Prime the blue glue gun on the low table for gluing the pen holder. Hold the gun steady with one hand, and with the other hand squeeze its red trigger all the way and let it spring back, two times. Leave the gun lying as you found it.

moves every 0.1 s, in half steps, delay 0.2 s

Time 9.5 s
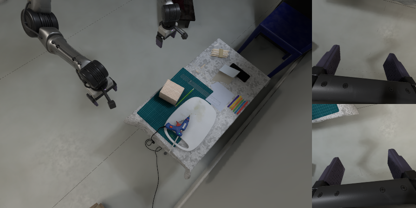C569 R457683325500600500429500430094e398640381 L529695416500600500429500430094e510657495

hold
B500498495
B500494482
B500488465
B500483449
B501479437
B502476431
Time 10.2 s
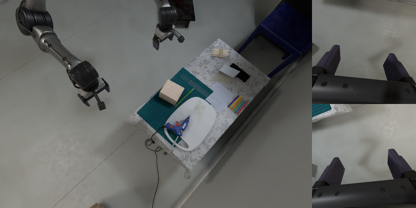C569 R445683323500600500424500434094e392640382 L523695410500600500424500434094e509657491

B503476430
B504478435
B505482445
B504487459
B501494476
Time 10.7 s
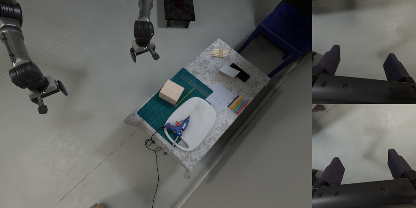C569 R400682321500600500411500454094e363640392 L496695387500600500411500454094e502657470

hold
hold
hold
hold
hold
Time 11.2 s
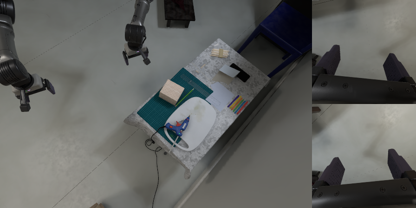C569 R390683324500600500408500460094e354640397 L490695383500600500408500460094e500657464

hold
hold
hold
hold
hold
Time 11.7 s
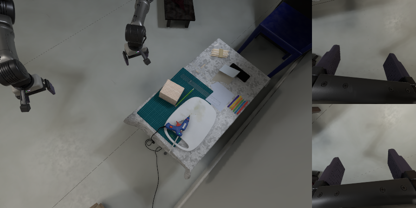C569 R390683323500600500408500460094e354640397 L490695383500600500408500460094e500657464

R523504500496492500460 L512502491498504499460
R550510498491482499460 L525504478497506498460
R578516495488472497460 L540506468495510497460
R590518494485466498500 L546508462493512496460
R595518494485464498460 L548508459490514497466
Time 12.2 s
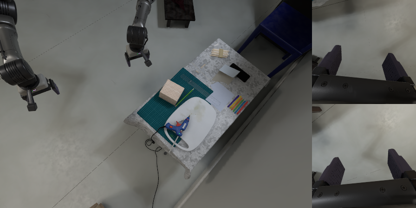C569 R396684323500600496412498452094e356641397 L493696380501600498407500462085e501657462

R596518495485462498460 L548508459490514497500
R596518495483462497460 L548508459493512496500
R598518496483464497460 L549508457493512496500
R596518495485464498460 L548508459490514497500
R596518495485464498460 L548508459490514497500
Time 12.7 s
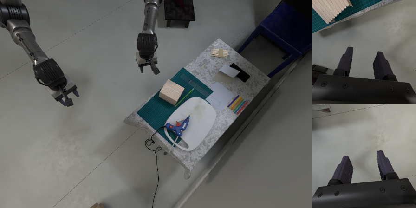C569 R421689322506598483433491427050e366644394 L505698370504600491404502474046e510655456

R596518495483464497464 L548508459491512495500
R598516496483464497500 L546508458493512496500
R598516496483464497500 L546508458493514496500
R596518495483464497500 L548508459490514497500
R598518496485462498500 L548508459490514497500
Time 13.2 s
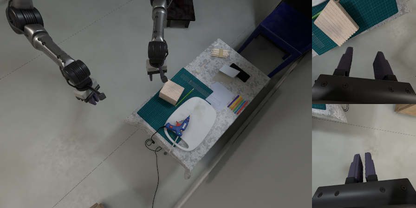C569 R449694321516594472462479410000e381646389 L519701358506598483401504487046e519651447

R597518498485464498500 L547508461493514496500
R597516498483464497500 L546506458493512496500
R595516497483464497500 L548506459490512497500
R595518497485464498500 L548508459490514497500
R597518498485464498500 L548508459491514495500
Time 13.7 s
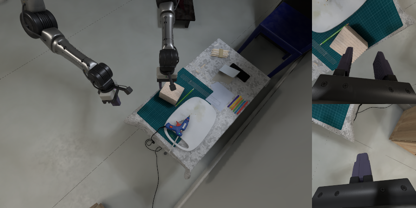C569 R472698320527590466489468406000e394645386 L530702348507597476400506497046e525647441

R599516499483464497500 L548506459493512496500
R597516498483464497500 L545508460493512496500
R590516498485466498500 L543508463492512498500
R580512499487470499500 L540506465493512496500
R564510499489476498500 L531504472495508497500
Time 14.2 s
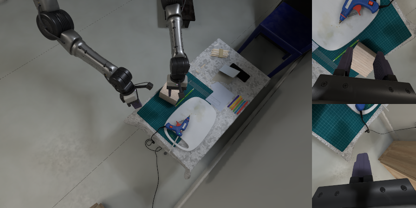C569 R497703320541584465519454413000e412641382 L543705338507595469401510508046e529640431

R547508500492482498500 L521502480495506497500
R523504500496490500500 L511502490
R506502501
hold
hold
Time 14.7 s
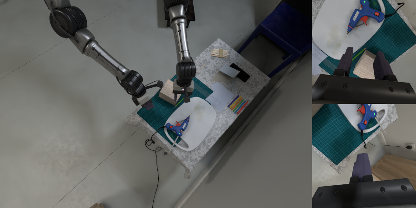C569 R510705320547581466532448421000e428635380 L549706332507593465402513514046e531634424

hold
hold
hold
R500500500e497508501 Le505508503
Re494514499 Le506514506
Re491518499 Le505518508
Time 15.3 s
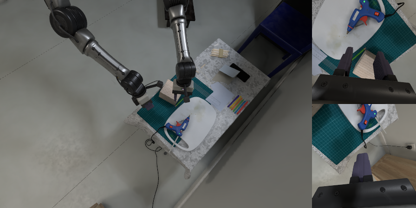C569 R510705320547581466532448421000e428634380 L549706332507593465402513514046e531633424

Re490518497 L500498500e505520508
Re489520496 Le506522509
Re489522496 Le506524509
Re488524497 Le506526509
R500500500e486528496 Le506528509
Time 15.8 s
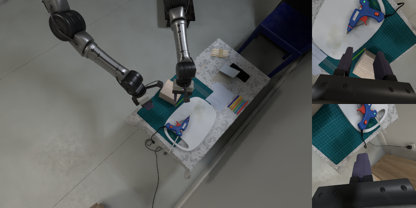C569 R510705320547581466532448421000e425639379 L549706332507593465402513513046e532638426

Re486530496 Le508530507
Re487532494 Le508532507
Re487532494 Le508534507
Re485534493 Le509536508
Re486536492 Le509536505
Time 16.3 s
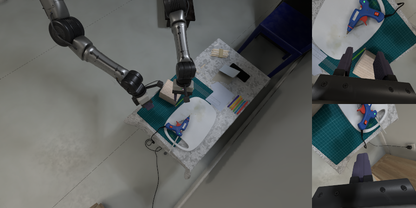C569 R510705320547581466532448421000e422646378 L549705332507593465402513514046e534646428

Re488536493 Le509538505
Re488536493 Le510538503
Re489538491 Le510538503
Re489538491 L501498498e509540501
Re492538490 Le509540501
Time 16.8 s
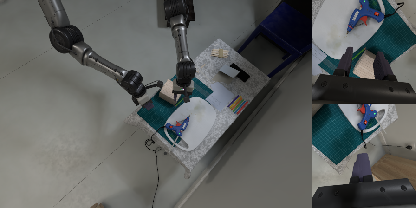C569 R510705320547581466532448421000e419655377 L549706332507593465402513514046e537655430

Re492538490 Le509540501
Re493538489 Le507540500
R500498500e495538490 Le508540498
Re495536490 Le508538498
Re497534489 L500500500e509536496
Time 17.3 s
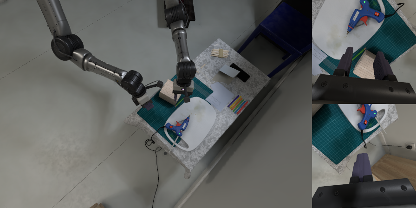C569 R510705320547581466532448421000e416665374 L549705332507593465402513514046e539666430

Re497534489 Le508534495
Re499534490 Le508534495
Re499532490 Le508534495
Re500532488 Le507532492
Re500530488 Le507532492
